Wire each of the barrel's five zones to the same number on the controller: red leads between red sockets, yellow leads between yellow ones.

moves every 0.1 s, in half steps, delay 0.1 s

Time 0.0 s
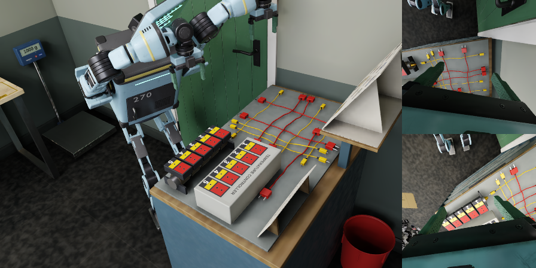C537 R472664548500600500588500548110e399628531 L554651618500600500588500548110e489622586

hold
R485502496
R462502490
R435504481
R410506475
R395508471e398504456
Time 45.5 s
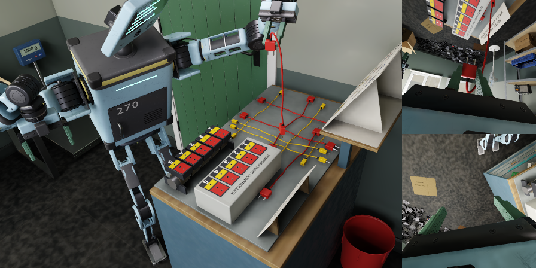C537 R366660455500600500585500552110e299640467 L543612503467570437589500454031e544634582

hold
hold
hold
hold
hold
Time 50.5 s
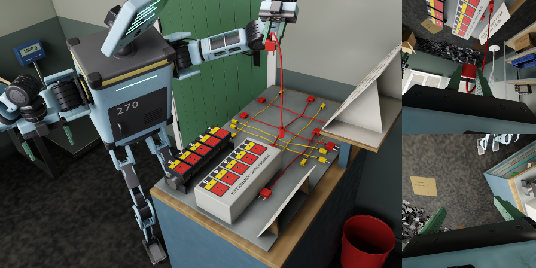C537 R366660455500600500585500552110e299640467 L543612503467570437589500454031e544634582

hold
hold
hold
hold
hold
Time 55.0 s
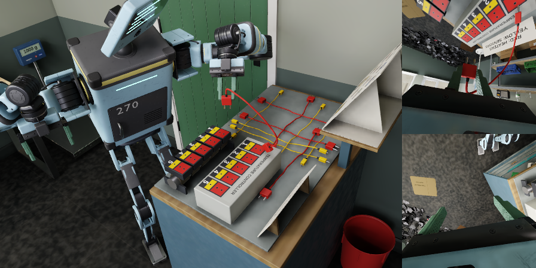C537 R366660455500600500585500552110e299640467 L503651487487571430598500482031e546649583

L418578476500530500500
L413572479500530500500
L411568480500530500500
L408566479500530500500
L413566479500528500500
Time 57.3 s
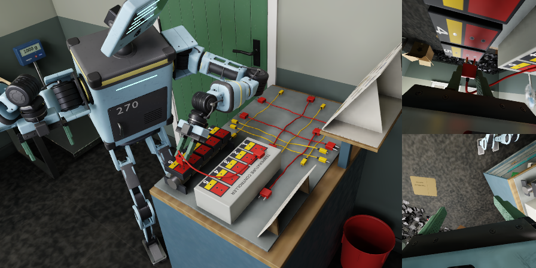C537 R366660455500600500585500552110e299640467 L460699477453568444576499435031e537676563

L500516500
L500508500
hold
L500504500
hold
L500506500
L500516500502500499500
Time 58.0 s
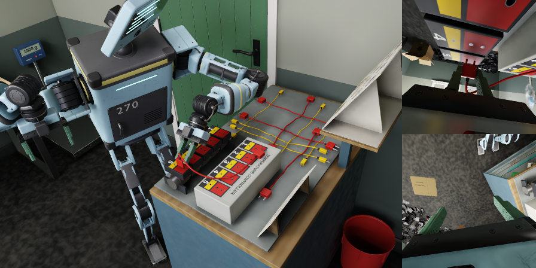C537 R366660455500600500585500552110e299640467 L460701476453567443576499435031e537678564

L500526500
L499530498504500498500
L497528497
L495534493
L495536493506500498500
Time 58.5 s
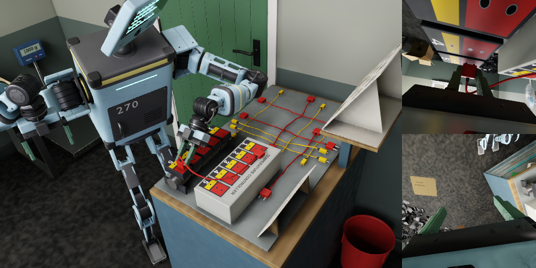C537 R366659455500600500585500553110e299640467 L460704476453567443576498435031e536680564

L495530493
hold
hold
L499514498
L501500502502500499500e504490498
L501498502
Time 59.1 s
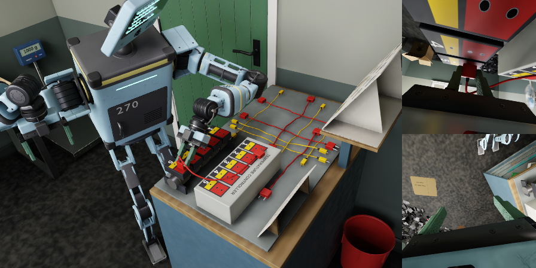C537 R366660455499600501585500552110e299640467 L460704476453567443576499435031e537679564

hold
hold
hold
hold
L501498502500500500511
hold
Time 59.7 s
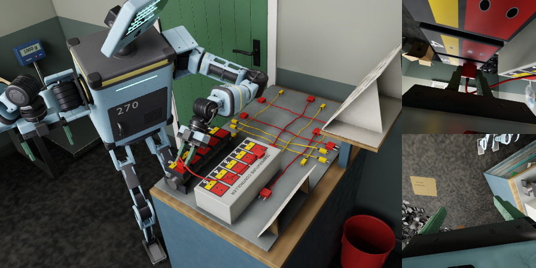C537 R366660455500600500585500552110e299640467 L460704476453568443576499435035e537679564

hold
hold
L507492506
L517476519502500499500
L523460529505500496500
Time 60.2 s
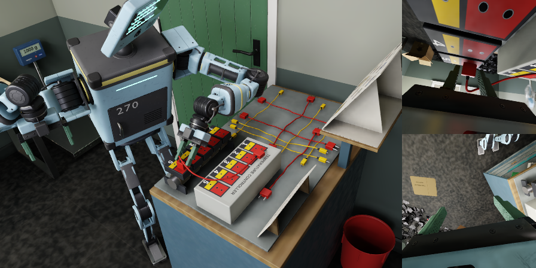C537 R366660455500600500585500552110e299640467 L462702478453568444576499435042e538677566

L524448531511502491500
L524438527521502482500
L523430523530502474500
L530430520537502469506
L546442515541502465500
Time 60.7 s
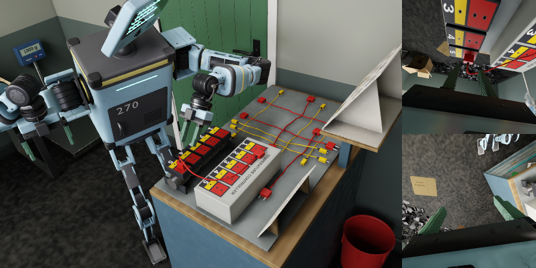C537 R366660455500600500585500552110e299640467 L469684486467586461575499434048e539659560

L563464510543502462500
L580486505544502461500
L593502499545502459500e475444461
L598512495544502460500e477438471
L600518494542502460500e470428471
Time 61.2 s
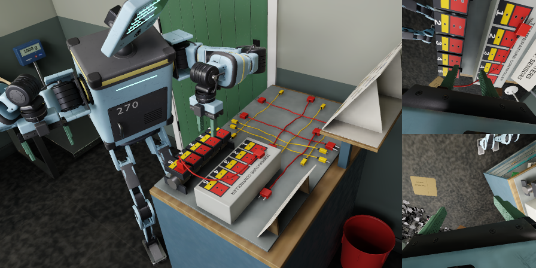C537 R366660455499600500585500552110e299640467 L491680487501600501573500432048e533642549

L602520495542502460500e465432469
L603516493540502461500e456438462
L603520493542502460500e449452457
L597518493537502460500e441460449
L589526494534502463500e446486449
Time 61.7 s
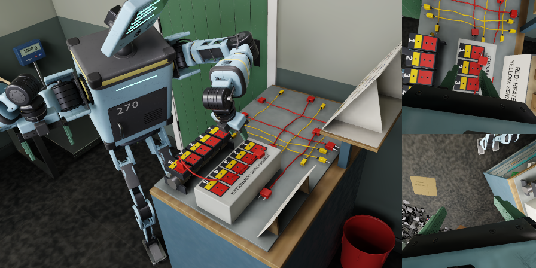C537 R366660455499600501585500552110e299640467 L519686486535585538572501431048e521627538

L571522493527502471500e457502460
L549536497517502480500e473520468
L527538497510502487500
L510538498
L502530499
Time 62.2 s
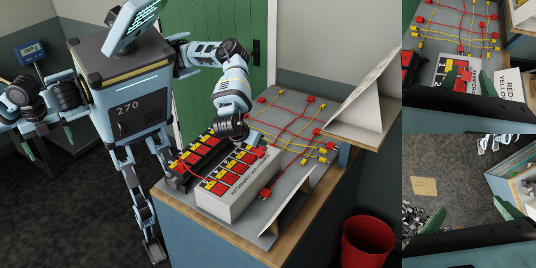C537 R366660455500600500585500552110e299640467 L530694485549572550571500430048e514631530

L500514500
L500504500
hold
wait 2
L500516500502502499500
L500530500
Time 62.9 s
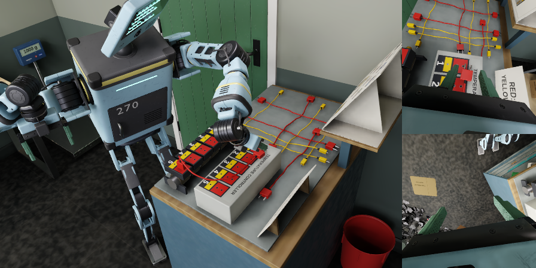C537 R366660455500600500585500552110e299640467 L530697485549572549571500430048e514633530

L500536500503502497500
L500534500
L500530500
L500520500
hold
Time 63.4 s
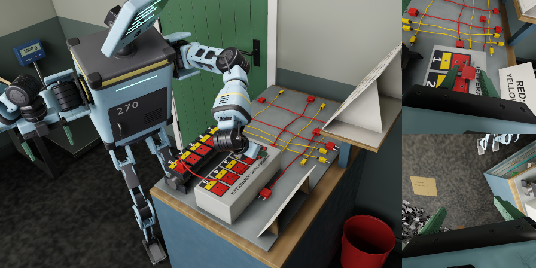C537 R366660455500600500585500552110e299640467 L530705485551570550570500429048e514638528

hold
L500500500500500500470
hold
hold
hold
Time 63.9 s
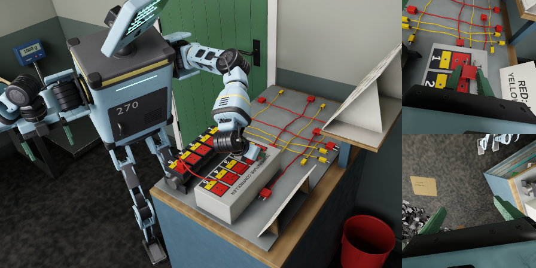C537 R366660455500600500585500552110e299640467 L530706485551570550570500429031e514639528

hold
hold
L499478498497500503500
L496458495494500507500e506468513
L488448488487498514500e509458522
L480450483477496523500e518462527
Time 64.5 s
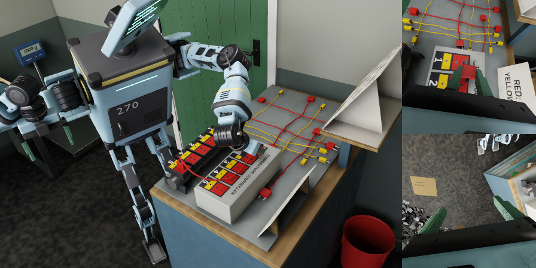C537 R366660455500600500585500552110e299640467 L529699483546576546571500429031e515633530

L474452474468496531500e529466538
L469458468463498535500e532474539
L463472464462498538500e533490536
L458474459460496539500e531494537
L456488458462496538500
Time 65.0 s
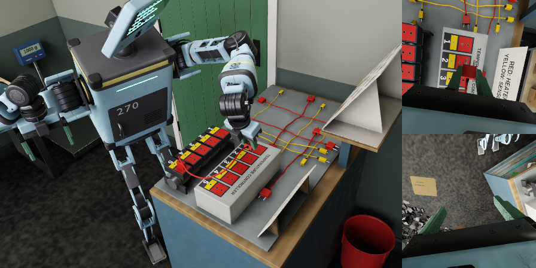C537 R366659455500600500585500552110e299640467 L519688474516597517573500431031e523627541

L454492454461496536500
L454498454461496536500
L453496452459498537500
L452500453459498537500e529528531
L452502453460496534500
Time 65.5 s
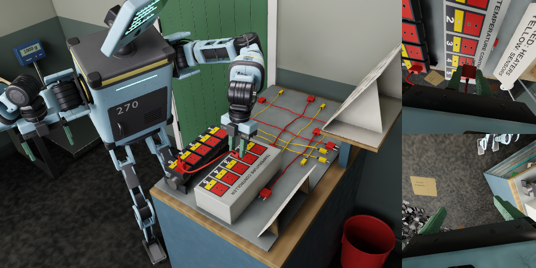C537 R366660455500600500585500552110e299640467 L507687461482596480575500434031e531634548

L450500454460496534500
L452504455460498534500
L459510461465498530500
L467518469471498523500
L477528477480498515500
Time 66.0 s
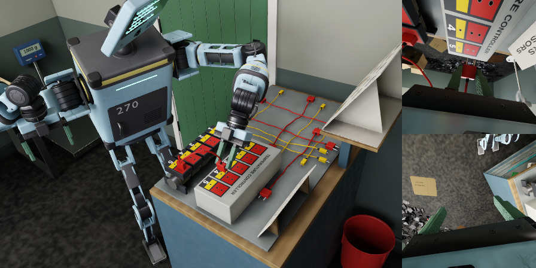C537 R366660455500600500585500552110e299640467 L495689450458575449577500436031e536647553

L488536488489498509500
L496536495495500504500e502520499
L497530499e500510500
L500518500
L500504500
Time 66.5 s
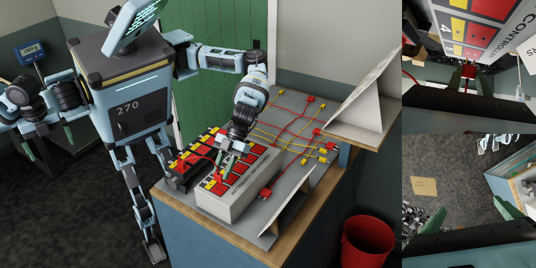C537 R366659455500600500585500552110e299640467 L493696448455571445577500436031e536652553

hold
hold
hold
L497514499
L495526498500498500500
L497528497
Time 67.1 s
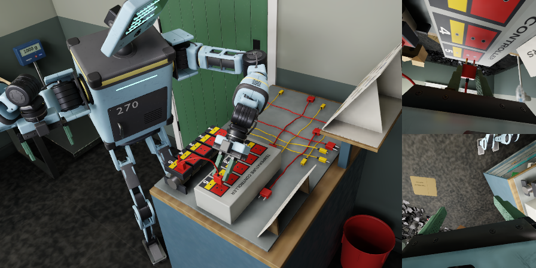C537 R366660455500600500585500552110e299640467 L493699448455571446577500437031e536653553

L499520498
L500514500
hold
hold
L498516501
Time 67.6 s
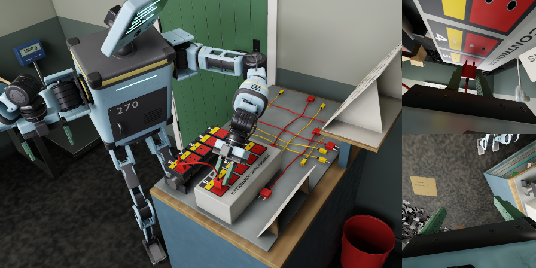C537 R366660455500600500585500552110e299640467 L493702448455570445578500437031e536655552

L497526499
L497530497502500499500
L496528495504500498500
L495534493
L493532494504500498500
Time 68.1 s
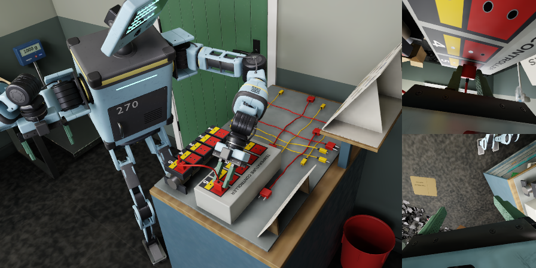C537 R366659455500600500585500553110e299640467 L493705448456571445578500437031e535657552

L493534494
hold
hold
L497516497e498494496
L500502500502500499500e503490501
L500498500e502492504
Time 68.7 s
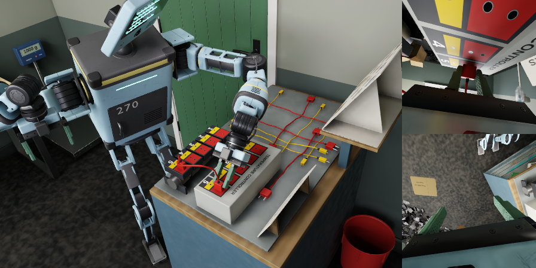C537 R366660455499600501585500552110e299640467 L493705448455571445578500437031e535657552

L500498500
hold
hold
hold
L500498500500500500511
hold
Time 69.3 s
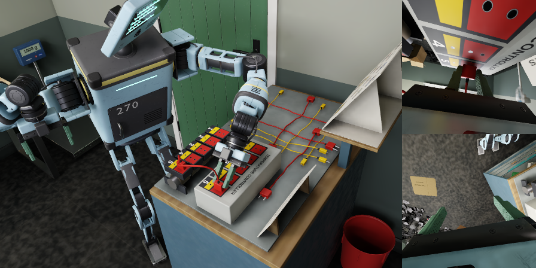C537 R366660455500600500585500552110e299640467 L493705448455571445578500437031e536656552

hold
L501502502
L506492508
L515476520
L524460527501496497500
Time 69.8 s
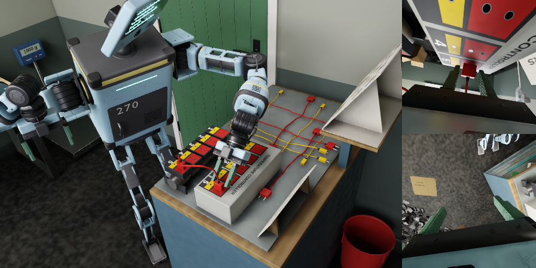C537 R366660455500600500585500552110e299640467 L494702450456571445578500437042e537655554

L526448530507492495500
L524436531512484493500e509438520
L522426530519476488500
L520430537526470484488
L519442550530468485500
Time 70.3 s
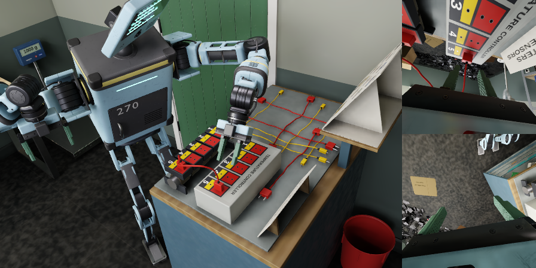C537 R366659455500600500585500552110e299640467 L501685459472582449588500452042e539638560

L517466569533466486500
L516488587534464488500e497448529
Re498492505 L513506601535462489500e500458535
Re502502499 L512516608535462491500e502468534
L511526611537464495500e505486533
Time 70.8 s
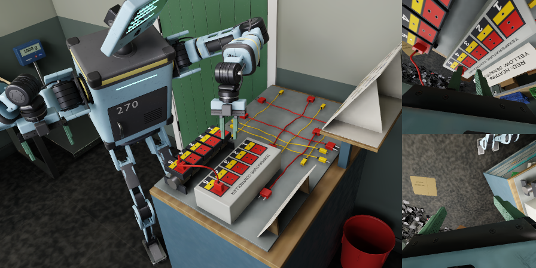C537 R366660455499600501585500552110e299640467 L505682483496596473599500485030e538625568

L512518608536464498500e504484535
L510524609538464501500
L510524609539464505500
L510520609537464506500
L511522611536464508500
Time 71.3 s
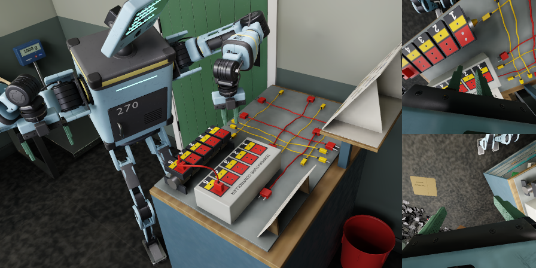C537 R366660455500600500585500552110e299640467 L508687513499600506598500519030e540624579

L510522609535464511500e514516557
L509524607534464514500
L509528607536464517500
L509532607535464520500
L509538603532464519500
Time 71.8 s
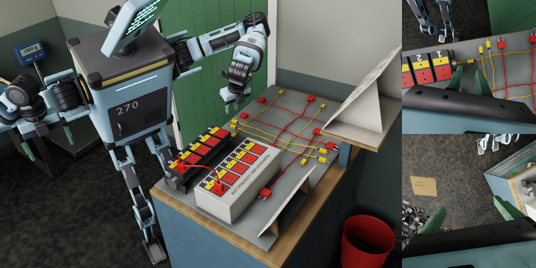C537 R366660455500600501585500552110e299640467 L511694543479592534585501552030e544633597

L510546598530464520500
L509554592527464523500
L508560584524466525500
L507562567519474520500
L504558546512484512500
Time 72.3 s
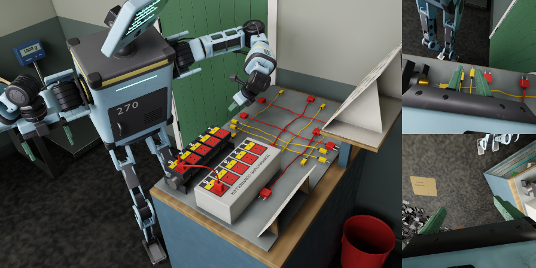C537 R366660455500600500585500552110e299640467 L513708565450576543566501575030e543646615

L502552525507490506500
L501542508e499516498
L502528499500500500500e502512495
hold
L500502500
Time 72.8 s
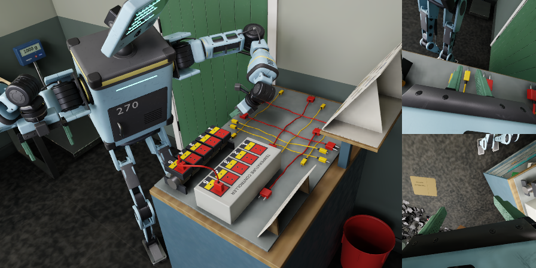C537 R366660455499600501585500552110e299640467 L513719570444571543561500579030e542652619

L500500500
hold
hold
L502516499499502498500
L502532499498502496500
L501538502497502497500
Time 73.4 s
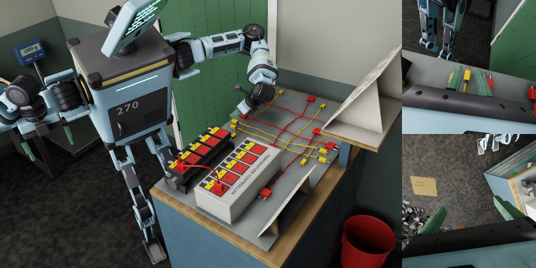C537 R366660455500600500585500552110e299640467 L514721570446572543562500578030e543652617

L501536502
L500530500
L500522500499500498500
L500512500
hold
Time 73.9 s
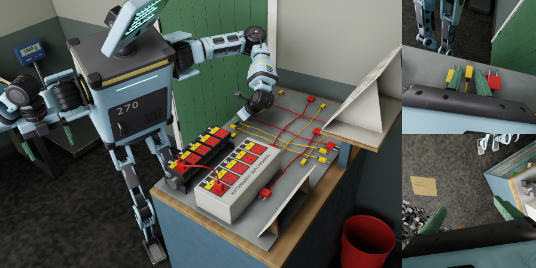C537 R366660455500600500585500552110e299640467 L514729570447574542563500578030e543653615

hold
L500500500500500500470
hold
hold
hold
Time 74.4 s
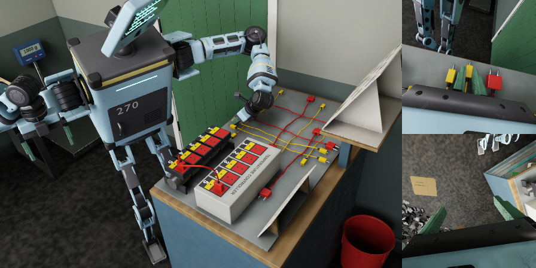C537 R366660455500600500585500552110e299640467 L514729570447574542563500578014e543653615

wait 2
L500490500
L502480499
L504462498498502496500
L506446498495506493500
L513432494487512486500
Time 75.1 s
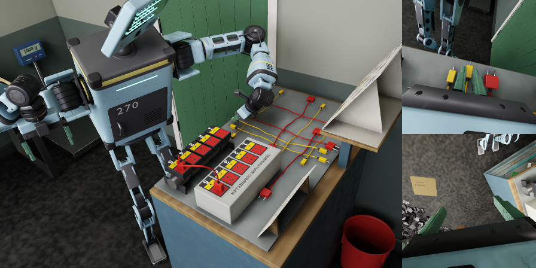C537 R366660455500600500585500552110e299640467 L514725570448574542563500578014e543653617

L518424492481516480500
L527422491473522472500
L534420488467528469500
L537420484459530465500
L540422483453532466500
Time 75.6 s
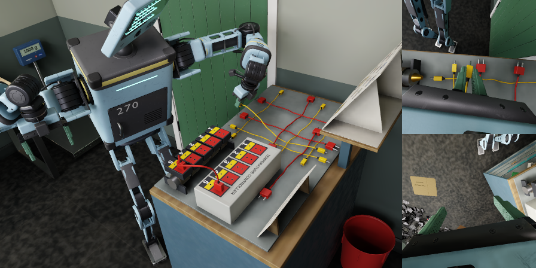C537 R366660455500600500585500552110e299640467 L521702567477593528578501563014e538652630

L542422482449534467500
L542420482448534470500
L543420484445534474500
L540422483445536478500
L540422483445534482500
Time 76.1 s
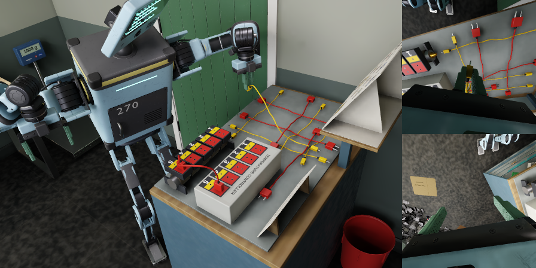C537 R366660455500600501585500552110e299640467 L533680562507598479594500534014e528660644

L540420483444532485500
L535420485448528490500e472520525
L529420487456524495500e482504519
L522420491468520496500e503496497
L517420493477514497500
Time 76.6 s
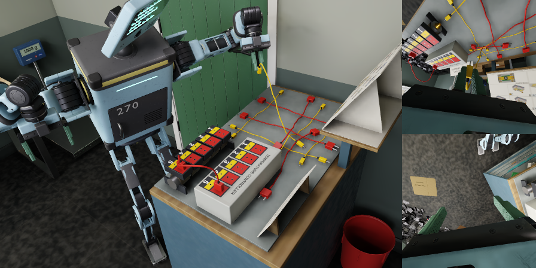C537 R366659455500600500585500552110e299639467 L542657559504576436600500507014e523664650

L509424492487508499500
L504420489494506501500
L499420483498506501500
L501420476500508500500
L502420469500512500500
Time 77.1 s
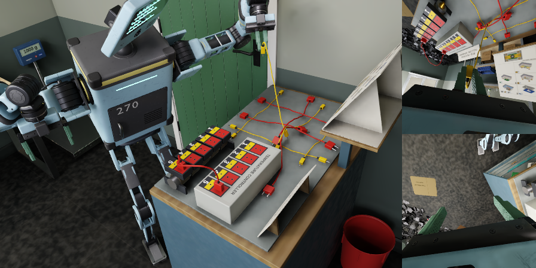C537 R366660455500600500585500552110e299640467 L544635555499571429600500499014e532654640

L502422460500514500500
L502428449500516500500
L503434442499520498500
L504450433499524498500
L505468426498526501500
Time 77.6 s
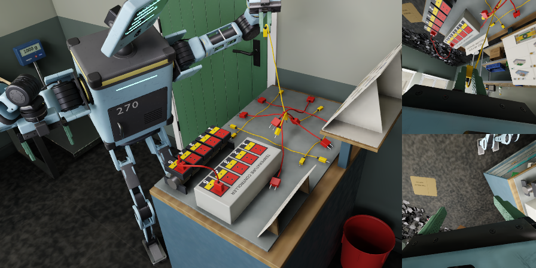C537 R366660455499600500585500552110e299640467 L545617544489571430599500484014e539640625

L506484417498528501500
L504494413500530500500
L504500413499528498500
L502500419497526499500e501470432
L502500429498524501500e497468436
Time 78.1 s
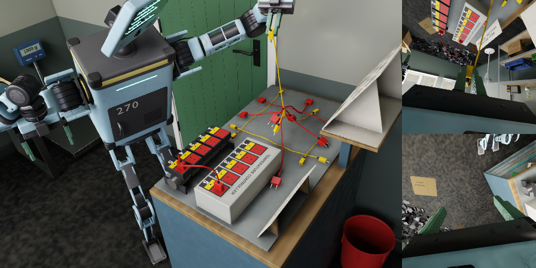C537 R366660455499600500585500552110e299640467 L547612521470571436591500458014e543630604

L504498437500520500500
L503500446500518500500
L502500454500516500500
L501500462499512498500
L501500471499508498500
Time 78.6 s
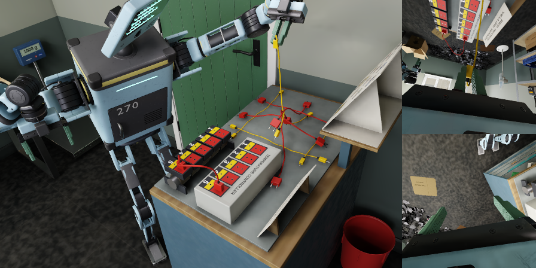C537 R366660455499600500585500552110e299640467 L547612503457571444580501440014e541623584

L499498483500506500500
L500498489
L499500494498502501500
hold
hold
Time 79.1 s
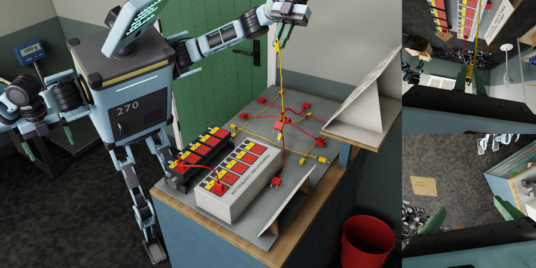C537 R366660455500600500585500552110e299640467 L547612500455571445577500436014e540622580

hold
hold
hold
L505508517500494500500
L509516535500486500500
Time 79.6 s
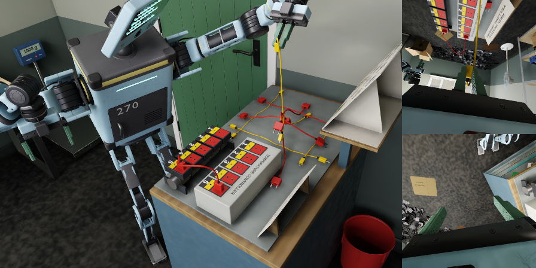C537 R366660455500600500585500552110e299640467 L547613500455571445578500437014e540623582

L511520545500484500500
L512522547500484500500
L513524545500484500500
L513524545500482500500
L513524545500482500500
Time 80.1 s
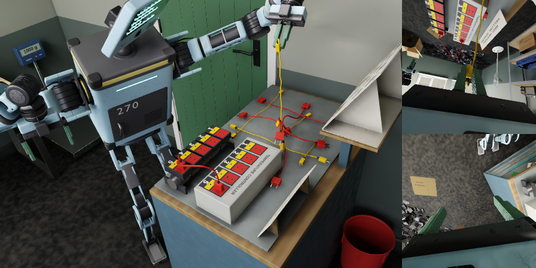C537 R366660455500600501585500552110e299640467 L551619512465571439587500450014e543631600

L512526543500484500500
L509524537500486500500
L509522531500488500500e494514546
L507522527500488500500
L507522527500488500500
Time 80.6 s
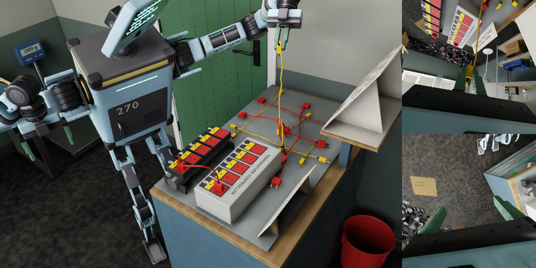C537 R366660455500600500585500552110e299640467 L553625522474571434593500462014e543636611

L507524527501488502500
L507522525500488500500
L507522525500490500500
L507524525500490500500
L507524525500488500500
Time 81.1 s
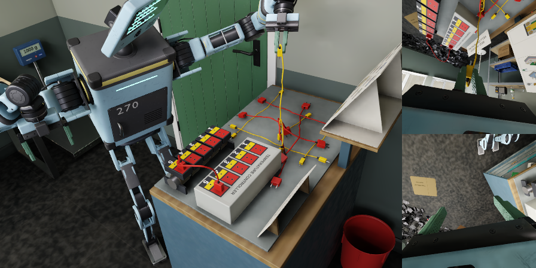C537 R366660455500600500585500552110e299640467 L555632530482570431597500474014e540642623

L507524525500488500500
L507524525500488500500
L508524523500488500500
L508524523500490500500
L507524525500490500500
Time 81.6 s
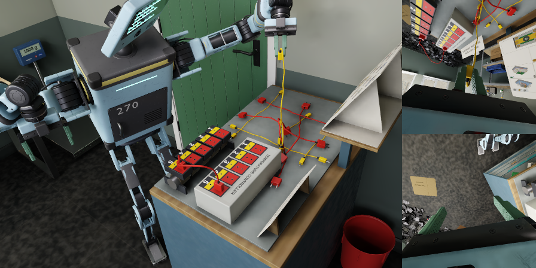C537 R366660455500600500585500552110e299640467 L557638536489570430599500484014e538647630

L506522524500490500500
L503518518501492502500
L502510510
L502502504500498500500
L500500500
